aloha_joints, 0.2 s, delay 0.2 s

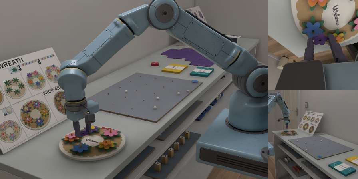R joints -40 49 6 80 -23 61 43, 504 414 77, 0 -2 -100, -20 -98 1, 34. Torso joints 493. Base. Camera -142 1138 563, 48 -81 -34, -86 -51 -3
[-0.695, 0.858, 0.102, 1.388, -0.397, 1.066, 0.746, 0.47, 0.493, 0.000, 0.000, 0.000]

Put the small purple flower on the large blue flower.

[-0.712, 0.883, 0.101, 1.335, -0.403, 1.095, 0.746, 0.00, 0.493, 0.000, 0.000, 0.000]
